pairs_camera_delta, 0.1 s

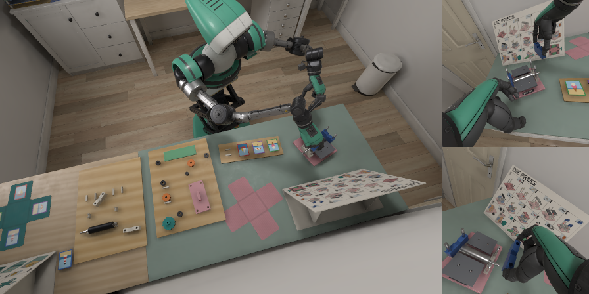R 405 -22 934, 23 31 92, 52 76 -39, 43, tips 16 7 125, 16 86 125, 6 45 63, -10 43 56, -22 42 51. L 429 -222 1049, -21 58 78, -62 -70 35, 43, tips 15 -17 125, 24 -76 125, 6 -76 126, -10 -40 66, -21 -39 59. Base. Camera 1021, -4 -43 -90

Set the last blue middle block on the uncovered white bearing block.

R: position x=+28 y=-17 z=+18 rotation rx=-0.4 ry=+0.2 rz=+0.1 grip=-15 thumb thumb_x=+2 thumb_y=+30 thumb_z=-4 index index_x=+2 index_y=-31 index_z=-5 middle middle_x=+0 middle_y=+0 middle_z=+0 ring ring_x=+0 ring_y=+0 ring_z=+0 little little_x=+0 little_y=+0 little_z=+0 | L: position x=+0 y=+0 z=+0 rotation rx=+0.0 ry=+0.0 rz=-0.1 grip=-1 thumb thumb_x=+0 thumb_y=+0 thumb_z=+0 index index_x=+0 index_y=+0 index_z=+1 ring ring_x=+0 ring_y=+0 ring_z=+0 little little_x=+0 little_y=+0 little_z=+0 | base forward=+0 left=+0 turn_left=+0.0
